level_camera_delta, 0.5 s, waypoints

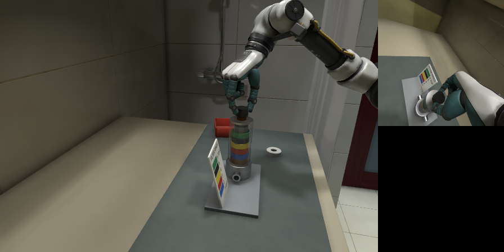R 128 206 642, 6 99 -9, -89 1 -45, 14, tips 16 26 124, 15 66 125, 6 43 64, -10 41 58, -21 41 52. Base. Camera 410, 0 37 93, 100 1 0

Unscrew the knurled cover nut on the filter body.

R499498501498435500487t498510498i501490497m500501499r500502498l500501499 B500500500
